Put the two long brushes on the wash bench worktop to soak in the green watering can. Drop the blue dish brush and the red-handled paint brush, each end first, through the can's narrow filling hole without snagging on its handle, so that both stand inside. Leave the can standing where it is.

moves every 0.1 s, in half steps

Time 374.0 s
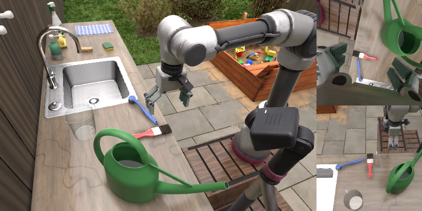C543 R513613371500600500406500465112

R502498498500500500460
R501508508500498500460
R497526525500494500460
R493548545500490500500
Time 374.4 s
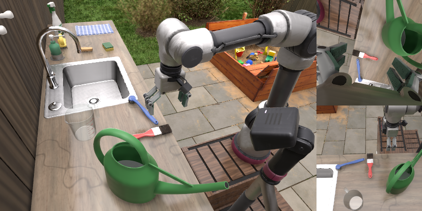C543 R512617374500600500407500462112

R489566562500488500500
R489578574500486500460
R489582578502486500460
R489584578502484500478
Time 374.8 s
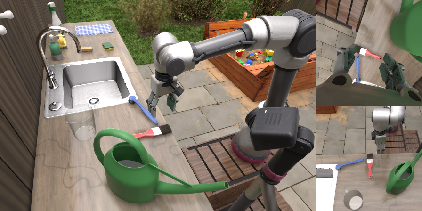C543 R509633389501600500412501453071

R489584578502484502500
R490584580500484502500
R489584578502486502500
R491586578502486502500
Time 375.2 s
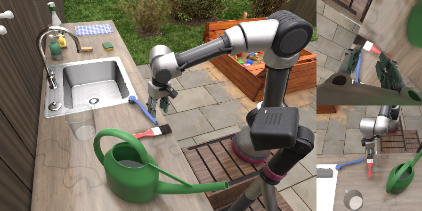C543 R507651405501600500417501444051

R491586576502484502500
R493584573502484502500
R494584567502486502500
R496574553502490502500
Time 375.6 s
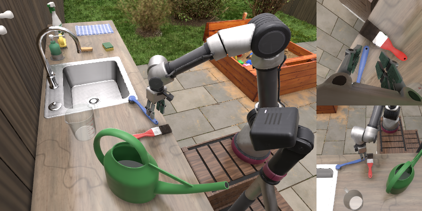C543 R505669420501600500424500436051

R498560532502494502500
R500536514
hold
hold
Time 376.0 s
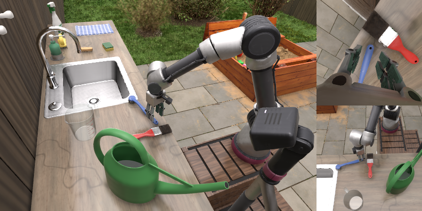C543 R505676423500600500425500434051

R502496498
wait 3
R504494498
hold
hold
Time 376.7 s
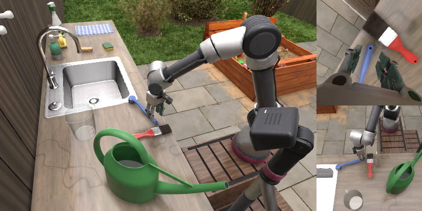C543 R505676423500600501425500434051

hold
R502512500498498500492
R500526500
R500538500
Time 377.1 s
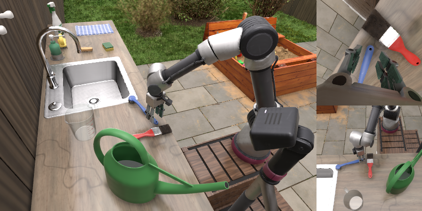C543 R505680423500600500425500434050

R502538500
R502534500
R502526500
R502512500
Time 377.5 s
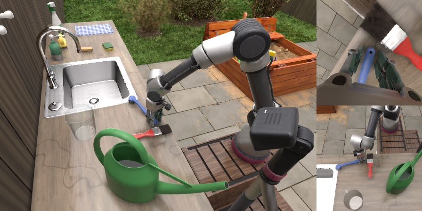C543 R505687423500600500425500434043

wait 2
R502496498500500500460
R502498498500500500460
R502498498500500500460
hold
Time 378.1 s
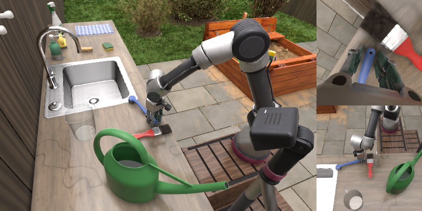C543 R505687423500600500425500434043

R502496500
hold
R502496500500500500461
hold
hold
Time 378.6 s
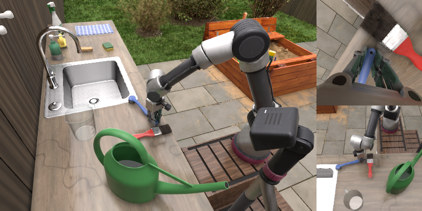C543 R505687423500600499425500434024

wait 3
R502474498
R503446496498502500500
R503416490494506501500
R502398482488510501500
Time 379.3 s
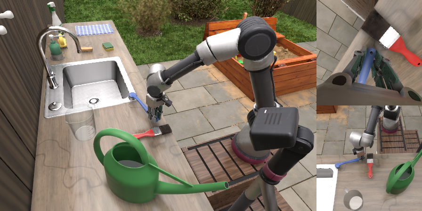C543 R505678423500600498424499435024

R500390468478514501500
R499390458468518500500
R496394454464518500500
R494398454462518501500
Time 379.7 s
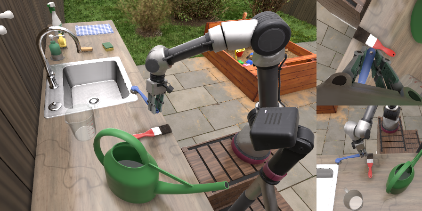C543 R504656416498598479417487446024

R494402454462518501500
R497404456462518501500
R497406458462518501500
R497408460462516501500
